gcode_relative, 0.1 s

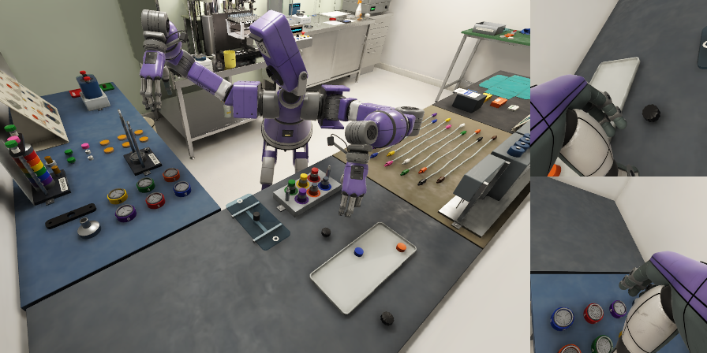R 402 -418 307, 0 0 -100, 100 0 0, 96, tips 15 -12 123, 21 106 124, 4 106 125, -13 107 122. L 611 167 82, -1 0 -100, -99 11 1, 44, tips 15 -17 125, 24 -76 125, 6 -76 125, -10 -41 66. Base. Camera 1198 -40 672, -77 -4 -64, -7 100 1

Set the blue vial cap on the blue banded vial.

T2 G91 G1 X21.8 Y10.1 Z-3.6 A0.0 B0.0 C0.0 S43.8
